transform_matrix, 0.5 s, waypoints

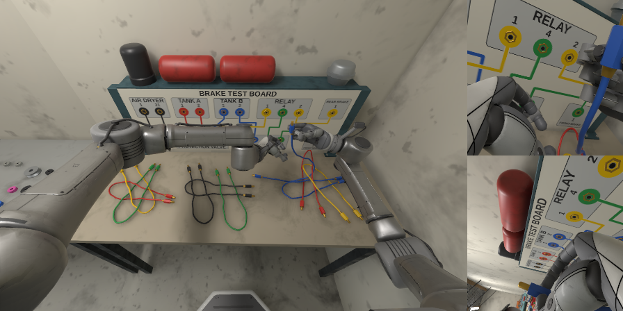R 608 -205 311, -30 91 29, 90 36 -23, 0, tips 18 40 122, 19 63 123, 7 49 68, -11 47 61. L 631 -214 183, 3 -84 -54, -100 -3 0, 11, tips 16 -31 122, 18 -71 124, 7 -47 80, -11 -44 72. Base. Head -1 47. Camera 136 -3 702, 68 -1 -73, -1 -100 0
right matrix: 0.309 0.904 -0.296 0.608 -0.191 0.364 0.912 -0.205 0.932 -0.226 0.285 0.311; gripper: 0.000; thumb: 0.018 0.040 0.122; index: 0.019 0.063 0.123; middle: 0.007 0.049 0.068; ring: -0.011 0.047 0.061
left matrix: 0.021 -0.999 0.027 0.631 -0.538 -0.034 -0.842 -0.214 0.843 0.003 -0.538 0.183; gripper: 0.011; thumb: 0.016 -0.031 0.122; index: 0.018 -0.071 0.124; middle: 0.007 -0.047 0.080; ring: -0.011 -0.044 0.072
base: 0.000 0.000 0.000
head: -0.011 0.821

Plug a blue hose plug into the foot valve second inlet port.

right matrix: 0.310 0.904 -0.296 0.608 -0.191 0.364 0.912 -0.205 0.931 -0.226 0.285 0.311; thumb: 0.021 0.068 0.106; index: 0.025 0.036 0.105
left matrix: 0.019 -0.999 0.038 0.614 -0.538 -0.043 -0.842 -0.261 0.843 -0.004 -0.538 0.183; thumb: 0.017 -0.032 0.122; index: 0.018 -0.070 0.124; middle: 0.007 -0.046 0.080
